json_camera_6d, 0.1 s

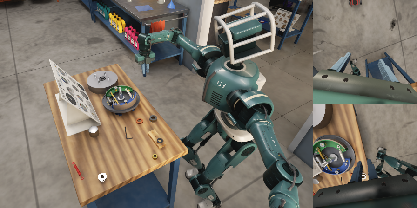R -68 -203 1342, 0 75 67, 87 -33 37, 16. L 220 495 576, -1 74 67, -99 -9 8, 81. Base. Camera 947, 1 -75 -67
{"right": {"position": [-0.068, -0.203, 1.342], "rotation": [-0.492, -0.581, 0.648, 0.870, -0.326, 0.369], "gripper": 0.016}, "left": {"position": [0.220, 0.495, 0.576], "rotation": [-0.120, 0.663, -0.739, -0.993, -0.089, 0.081], "gripper": 0.081}, "base": [0.000, 0.000, 0.000]}

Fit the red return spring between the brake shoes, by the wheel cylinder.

{"right": {"position": [-0.068, -0.203, 1.342], "rotation": [-0.492, -0.582, 0.647, 0.870, -0.326, 0.369], "gripper": 0.016}, "left": {"position": [0.219, 0.495, 0.576], "rotation": [-0.122, 0.662, -0.740, -0.992, -0.090, 0.083], "gripper": 0.081}, "base": [0.005, -0.006, -0.044]}
